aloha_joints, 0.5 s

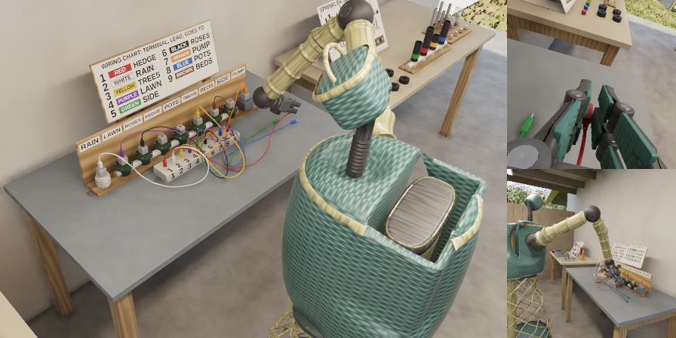R joints 135 44 2 108 -107 -80 -29, 605 -686 135, -15 -82 -55, -98 18 0, 12. Torso joints 681. Base. Camera -266 944 1355, 41 -64 -65, -82 -58 5
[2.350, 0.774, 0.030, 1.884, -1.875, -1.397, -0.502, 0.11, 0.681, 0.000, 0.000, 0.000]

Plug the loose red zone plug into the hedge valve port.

[2.422, 0.785, 0.223, 1.815, -1.586, -1.386, -0.664, 0.00, 0.681, 0.000, 0.000, 0.000]
